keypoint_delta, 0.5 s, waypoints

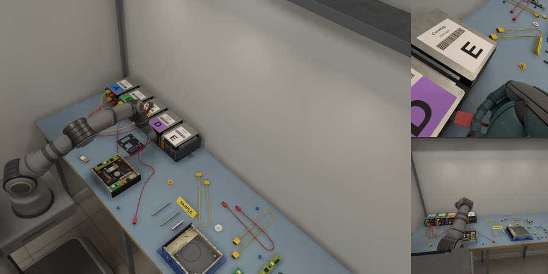R -144 1126 1073, -5 87 49, 61 42 -67, 0, tips 15 30 90, 17 41 92, 6 38 53. Base. Camera 1203, 7 72 70, 99 -10 0

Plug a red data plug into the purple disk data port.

R478500508539500501530500495t501508496i501491494m500500500 B500500500
